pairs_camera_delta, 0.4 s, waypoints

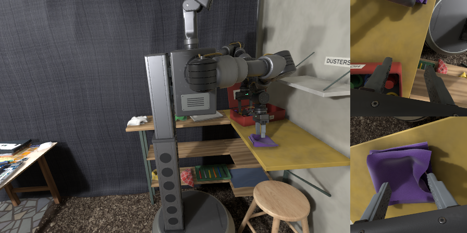R 491 101 1038, 7 99 14, 5 -14 99, 60. L 449 -40 1158, 8 97 23, -100 7 3, 54. Base. Camera 548, -8 -93 -36

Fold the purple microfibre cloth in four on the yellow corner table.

R: position x=-1 y=-23 z=-1 rotation rx=+2.5 ry=-0.2 rz=-0.3 grip=+6 | L: position x=+0 y=+0 z=+0 grip=+1 | base forward=+0 left=+0 turn_left=+0.0
